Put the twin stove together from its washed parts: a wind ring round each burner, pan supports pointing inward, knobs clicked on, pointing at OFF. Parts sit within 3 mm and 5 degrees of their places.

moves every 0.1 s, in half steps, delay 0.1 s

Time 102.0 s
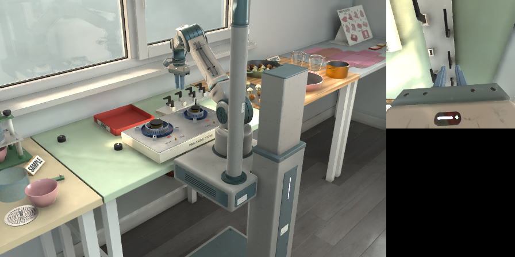C526 R477679730500600500424500565022e495593649

R501530498
R500528500
R500526500
R500520500
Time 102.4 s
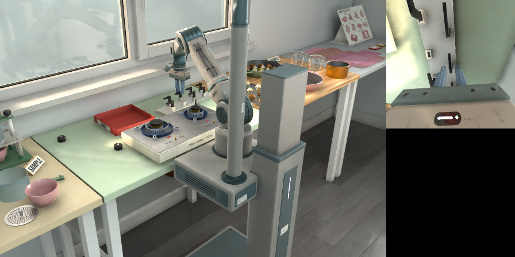C526 R477685730500600500424500565022e494595650

R500512497
hold
R500502500
hold
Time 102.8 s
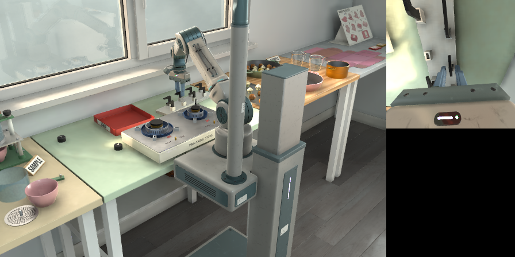C526 R477687730500600500424500565022e494595650

R500500500499500502478
hold
hold
hold
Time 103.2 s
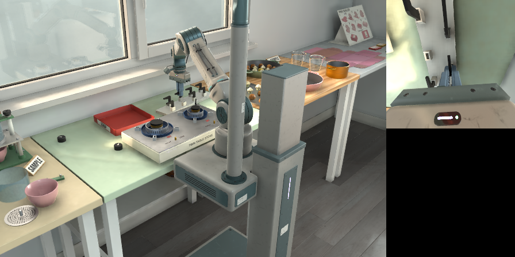C526 R477687730499600500424500565005e494595650

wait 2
R500478500
R500454500
R501434498
R500430493500494500500
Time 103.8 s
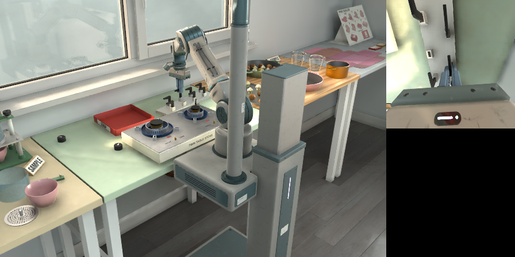C526 R477681730499600500424500565005e495594649

R500444480500480500500
R499466464500468500500
R501482456500462500500
R501484456498460499500
